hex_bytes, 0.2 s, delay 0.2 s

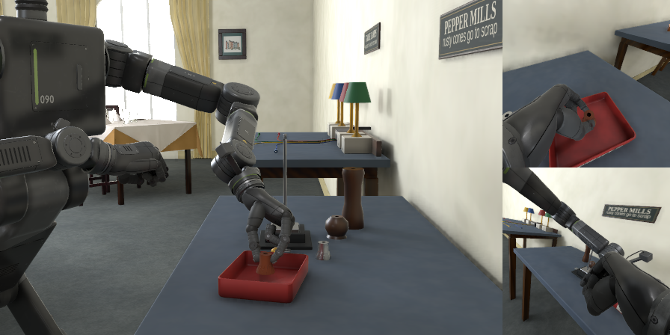R -203 190 1114, 22 75 62, 81 -50 32, 0, tips 21 44 80, 17 48 124, 6 43 75, -10 41 66, -22 39 60. L 24 301 970, -17 82 -54, -95 0 31, 6, tips 16 -33 124, 15 -61 124, 7 -45 63, -10 -43 56, -22 -41 51. Base. Camera 355, 0 14 99, 100 1 0

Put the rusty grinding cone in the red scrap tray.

800800800800800800FFF8008008008008008008008008008008008008008008007FA7FD81E800800800FFF800800800800800800800800800800800800800800800800800800
